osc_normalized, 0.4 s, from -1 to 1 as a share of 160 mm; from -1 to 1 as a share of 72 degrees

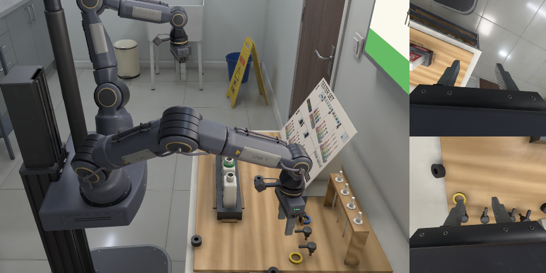R 591 -342 106, -1 1 -100, -6 100 1, 52. L 320 328 295, 0 0 -100, -23 97 0, 67. Base. Camera 292 -1119 907, 7 84 -53, 100 -9 0

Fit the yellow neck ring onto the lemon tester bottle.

[0.145, -0.283, -0.195, -0.005, -0.003, 0.049, 0.05, 0.001, -0.003, 0.000, 0.000, 0.000, 0.000, -0.23, 0.000, 0.000, 0.000]
